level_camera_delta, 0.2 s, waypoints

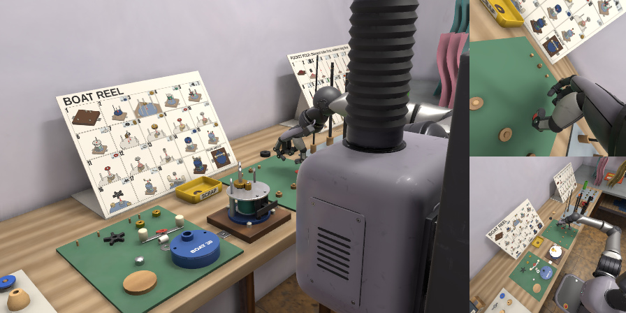R 128 397 999, 0 100 0, -76 0 65, 18, tips 14 19 91, 14 61 92, 6 37 63, -9 34 55. Base. Camera 429, -2 35 94, 100 5 0

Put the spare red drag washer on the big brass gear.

R522511508500490499501t500500500i500500500m500500500r500500500 B500500500
